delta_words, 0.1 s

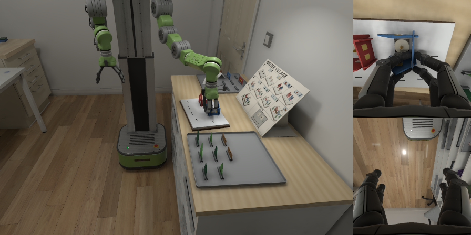R -379 518 1129, 0 100 0, 99 0 11, 126, tips 18 -74 147, 18 74 147, -18 74 147, -18 -74 147. L 197 606 957, 6 100 1, 21 0 -98, 5, tips 18 11 146, 18 -9 146, -18 -8 146, -18 9 146. Base. Camera 1524, 1 57 82, 100 -3 0

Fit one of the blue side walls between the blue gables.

R right 0 L right 0 open 19t500508501i500490501m500490500r500509500
